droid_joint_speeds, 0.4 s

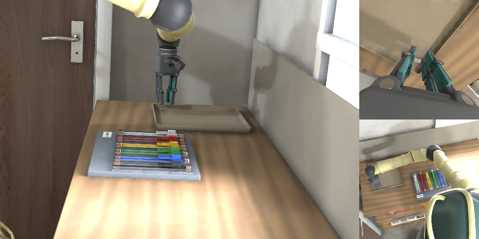R joints 67 29 91 85 70 78 -17, 785 -59 55, 0 0 -100, -96 26 0, 24. Torso joints 832. Base. Camera -389 -1676 509, 59 77 -26, 80 -59 6

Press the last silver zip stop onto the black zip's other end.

[0.00, -0.01, 0.00, -0.02, 0.01, 0.00, -0.01, 0.78, 0.000, 0.000, 0.000, 0.000]
